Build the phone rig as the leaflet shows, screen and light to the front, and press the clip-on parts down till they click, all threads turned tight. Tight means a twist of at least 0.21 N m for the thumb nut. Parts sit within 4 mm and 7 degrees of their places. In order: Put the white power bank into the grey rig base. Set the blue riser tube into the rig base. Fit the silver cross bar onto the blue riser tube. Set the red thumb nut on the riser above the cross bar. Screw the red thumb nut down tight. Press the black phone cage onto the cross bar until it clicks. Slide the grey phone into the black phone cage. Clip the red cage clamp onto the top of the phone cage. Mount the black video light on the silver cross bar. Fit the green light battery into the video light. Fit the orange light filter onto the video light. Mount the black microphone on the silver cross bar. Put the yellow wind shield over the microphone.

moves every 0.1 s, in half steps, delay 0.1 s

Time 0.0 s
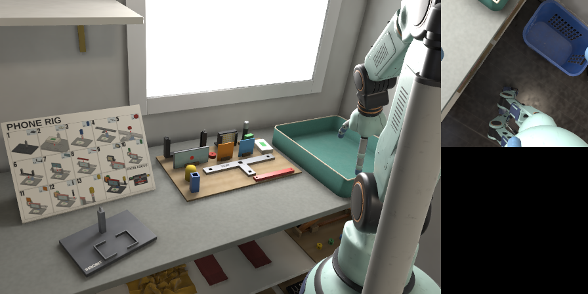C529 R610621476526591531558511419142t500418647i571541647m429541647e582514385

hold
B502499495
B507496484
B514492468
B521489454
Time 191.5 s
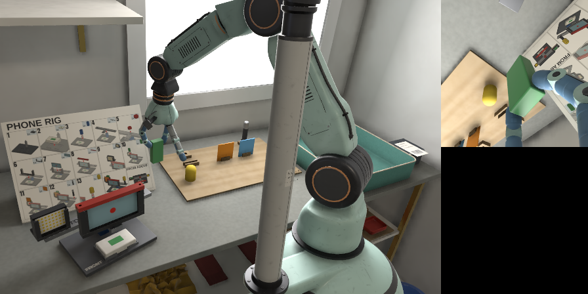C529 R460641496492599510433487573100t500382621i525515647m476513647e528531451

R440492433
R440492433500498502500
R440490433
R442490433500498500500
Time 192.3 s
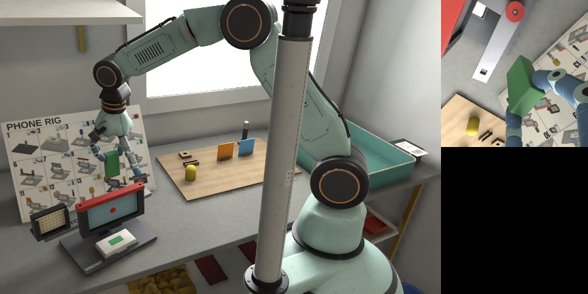C529 R433638466492599509432488572100t500382621i525515647m476513647e514537440

R440490433500498500500
R440492433498498500500
R440492433498498501500
R440492433500496502500
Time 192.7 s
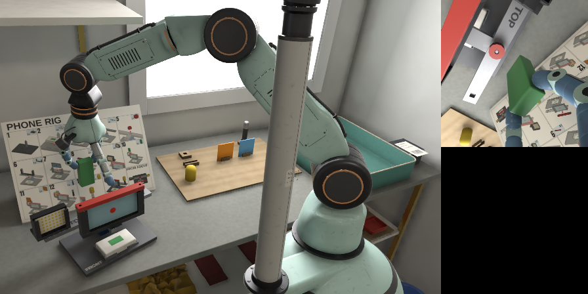C529 R420636451492599508431489571100t500382621i525515647m476513647e505544434

R442494433
R445498438500498500500
R453504448
R467516466
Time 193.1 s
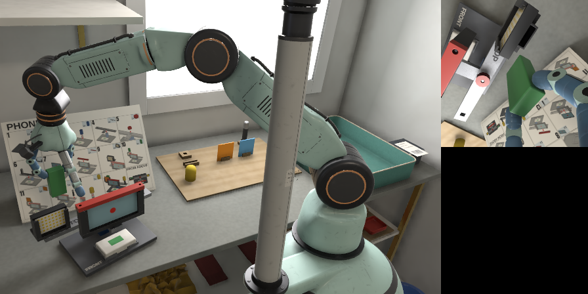C529 R407635437492599508429489570100t500382621i525515647m476513647e496554428

R484522482500498502500
R495516495
hold
R500500500
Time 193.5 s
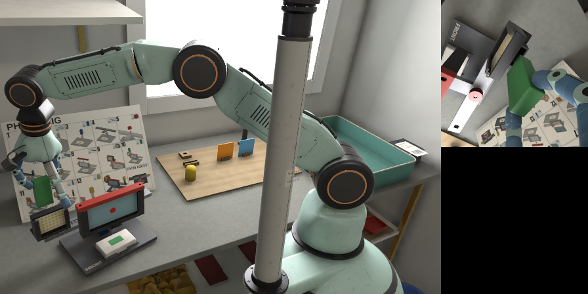C529 R404639433492599508429489569100t500382621i525515647m476513647e494557427

hold
hold
R498508501
R495516503498498500500
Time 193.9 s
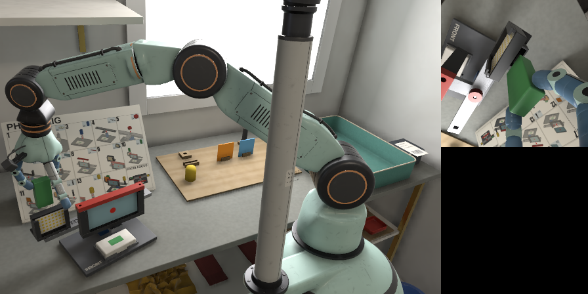C529 R403639433491599508429488569100t500382621i525515647m476513647e494557427

R498526501
R500532500
R502530499
R500526498
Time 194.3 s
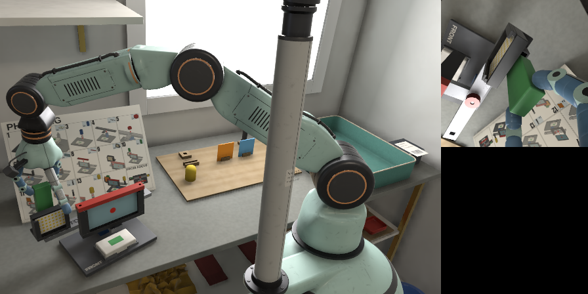C529 R403645434492599507428489569100t500382621i525515647m476513647e493559427

R500518498
R500514498
R500512500
R500510500
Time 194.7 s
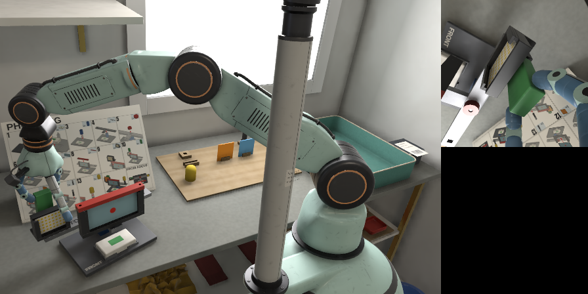C529 R403649433492599507428489569100t500382621i525515647m476513647e492560427

hold
hold
hold
R500490500
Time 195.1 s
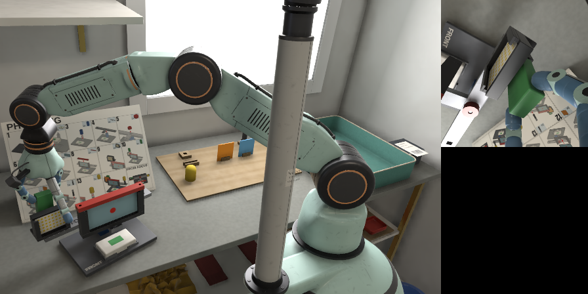C529 R403650433491599507428489569100t500382621i524515647m475513647e492560427

R500476502
R500466502
R500462502
R500464500
